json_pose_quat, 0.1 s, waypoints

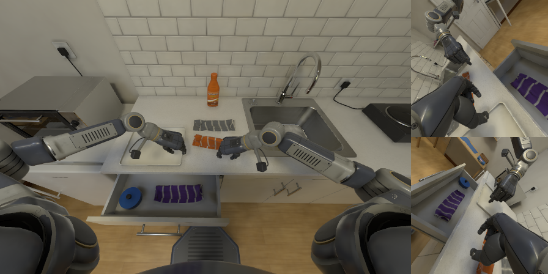R 420 -94 999, 17 3 -99, 10 99 4, 22, tips 15 21 125, 15 72 125, 6 43 74, -10 40 66, -22 39 60. L 445 127 1000, 15 -6 -99, 10 99 -4, 22, tips 15 -21 125, 15 -73 125, 6 -44 74, -10 -40 66, -21 -39 60. Base. Head 0 52. Camera 109 0 1539, 62 0 -78, 0 -100 0
{"right": {"position": [0.420, -0.094, 0.999], "rotation": [0.084, 0.050, 0.995, 0.018], "gripper": 0.022, "thumb": [0.015, 0.021, 0.125], "index": [0.015, 0.072, 0.125], "middle": [0.006, 0.043, 0.074], "ring": [-0.010, 0.040, 0.066], "little": [-0.022, 0.039, 0.060]}, "left": {"position": [0.445, 0.127, 1.000], "rotation": [0.078, 0.048, 0.995, -0.025], "gripper": 0.022, "thumb": [0.015, -0.021, 0.125], "index": [0.015, -0.073, 0.125], "middle": [0.006, -0.044, 0.074], "ring": [-0.010, -0.040, 0.066], "little": [-0.021, -0.039, 0.060]}, "base": [0.000, 0.000, 0.000], "head": [-0.001, 0.900]}

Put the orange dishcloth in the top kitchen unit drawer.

{"right": {"position": [0.436, -0.103, 0.998], "rotation": [0.087, 0.043, 0.995, 0.019], "thumb": [0.015, 0.021, 0.124], "index": [0.015, 0.073, 0.125], "middle": [0.006, 0.043, 0.075], "little": [-0.021, 0.039, 0.060]}, "left": {"position": [0.469, 0.119, 1.000], "rotation": [0.084, 0.044, 0.995, -0.026], "gripper": 0.023, "thumb": [0.015, -0.021, 0.124], "middle": [0.006, -0.044, 0.073], "ring": [-0.010, -0.040, 0.067], "little": [-0.021, -0.040, 0.059]}, "head": [0.002, 0.897]}
